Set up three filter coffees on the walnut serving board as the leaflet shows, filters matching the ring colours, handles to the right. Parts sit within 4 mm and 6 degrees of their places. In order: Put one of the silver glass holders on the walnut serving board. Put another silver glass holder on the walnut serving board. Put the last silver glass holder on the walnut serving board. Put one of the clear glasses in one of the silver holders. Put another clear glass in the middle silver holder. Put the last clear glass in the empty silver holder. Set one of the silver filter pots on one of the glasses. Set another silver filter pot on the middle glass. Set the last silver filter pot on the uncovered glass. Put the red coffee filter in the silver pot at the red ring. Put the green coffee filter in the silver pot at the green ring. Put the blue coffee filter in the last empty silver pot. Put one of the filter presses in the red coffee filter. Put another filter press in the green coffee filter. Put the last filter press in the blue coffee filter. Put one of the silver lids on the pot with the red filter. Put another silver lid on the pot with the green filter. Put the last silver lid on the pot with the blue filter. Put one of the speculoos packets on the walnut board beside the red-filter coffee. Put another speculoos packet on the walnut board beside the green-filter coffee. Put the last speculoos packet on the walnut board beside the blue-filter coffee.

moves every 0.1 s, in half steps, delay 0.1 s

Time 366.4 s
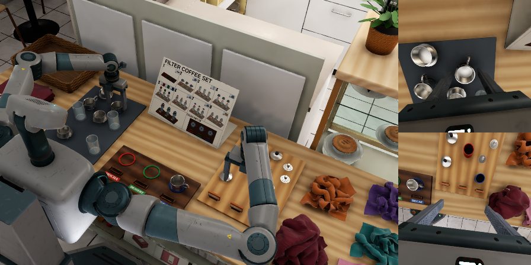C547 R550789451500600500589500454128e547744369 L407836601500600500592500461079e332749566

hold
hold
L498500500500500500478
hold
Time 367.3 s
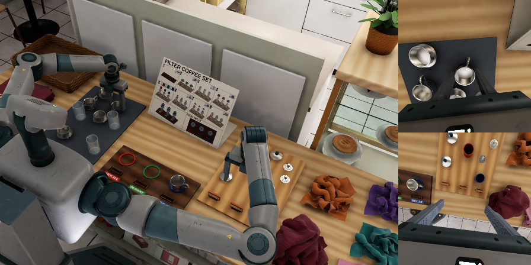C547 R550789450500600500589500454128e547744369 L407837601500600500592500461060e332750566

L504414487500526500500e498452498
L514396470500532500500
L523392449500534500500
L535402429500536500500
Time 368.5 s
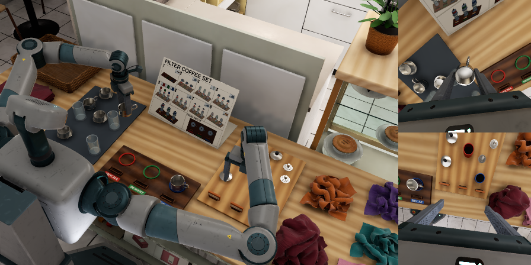C547 R550789450500600500589500454128e547744369 L426807565500600501555501416060e342732565

L555520388500536500500e576504493
L555526388500536500500e581514492
L555530388498536498500e583514489
L554532390498534498500e588522485
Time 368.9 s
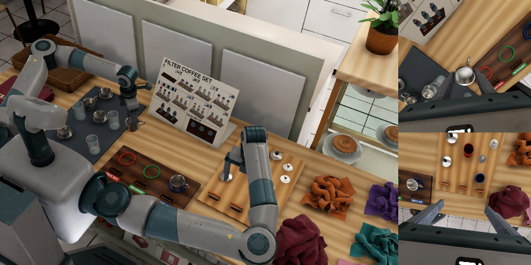C547 R550789450500600500589500454128e547744369 L437811545499600501535501406060e355732564

L552536391498534500500e593524480
L554540392498536500500e596530477
L554544394500536500500e599532471
L551548395500536498500e597536467
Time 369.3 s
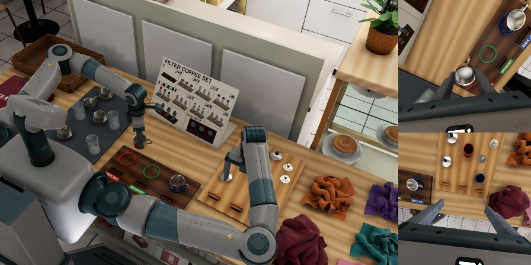C547 R550789450500600500589500454128e547744369 L447817525499600500513500401060e371736561

L549552399500536498500e592536464
L540550416498532498500
L529544440498526498500
L515528464500516500500
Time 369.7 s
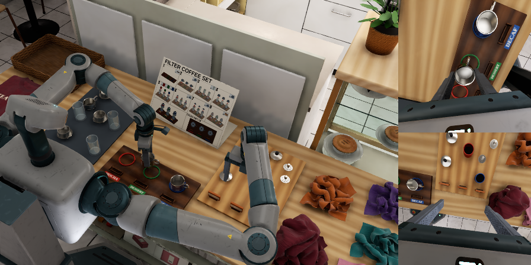C547 R550789450500600500589500454128e547744369 L456827507500600500491500400060e388742555

L505514483500508500500
hold
hold
hold
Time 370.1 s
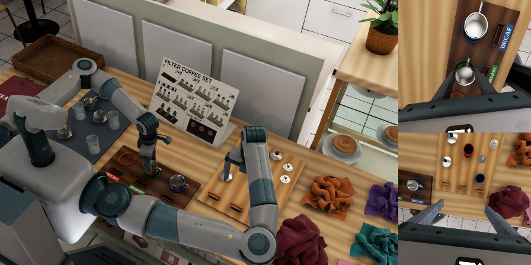C547 R550789451500600500589500454128e547744369 L459831503500600500484500401060e392745552

L498506500
L498514500
L498520498
L498518498
L498514500
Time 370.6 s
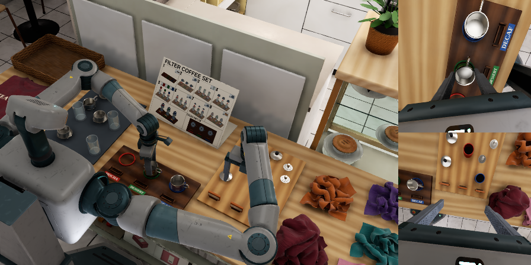C547 R550789450500600500589500454128e547744369 L459833503500600500484500401060e392747552

L498508500
L498504500
L498502500500500498515
hold
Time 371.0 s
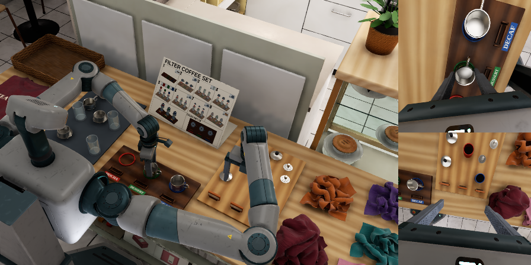C547 R550789450500600500589500454128e547744369 L459835503500600500484500401060e393748552

hold
hold
L496494499
L496482499
L496462499
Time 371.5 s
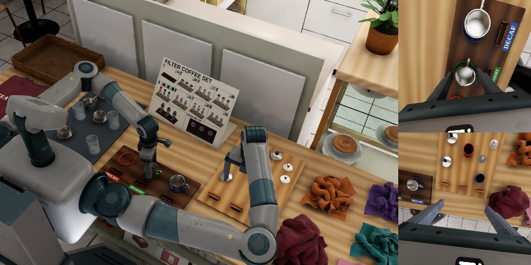C547 R550789450500600500589500454128e547744369 L459836503500600500484500401075e392748552

L493430505500494500500
L483404515500486500500
L462400540500476500500e450430519
L442414565500468500500
